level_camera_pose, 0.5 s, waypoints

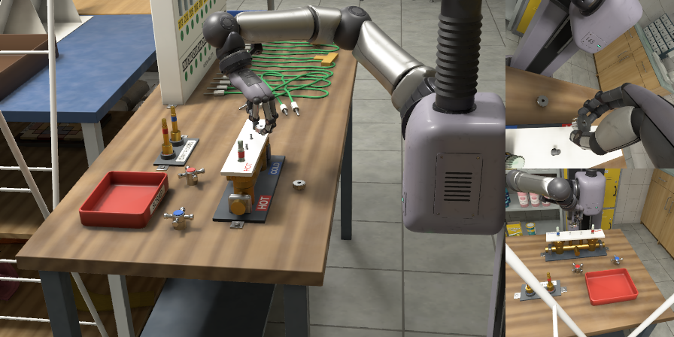R -15 560 1316, 0 100 1, 61 1 -79, 19, tips 13 23 104, 21 55 106, 5 55 105, -8 36 47. Base. Camera 1495, -3 44 90, 100 6 0
R496640579500600501561501421019t500500500i500500500m500500500r500500500 B500500500

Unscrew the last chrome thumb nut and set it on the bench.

R518658593500600499485499401004t502514496i498493498m500493497r500501499
